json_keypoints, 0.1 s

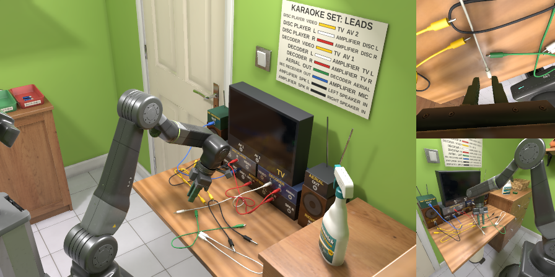R 501 5 869, -33 29 -90, -66 -75 0, 22. Base. Camera -393 -850 1822, 66 57 -49, 65 -76 -1
{"arm": {"points": [540.2, -29.9, 977.3, 514.7, 20.5, 869.3, 486.7, -11.3, 869.4]}, "base": [0.0, 0.0, 0.000]}

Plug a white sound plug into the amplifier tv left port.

{"arm": {"points": [537.1, -26.8, 973.6, 510.6, 23.2, 865.7, 483.1, -9.2, 865.8]}, "base": [0.2, 0.0, 0.000]}
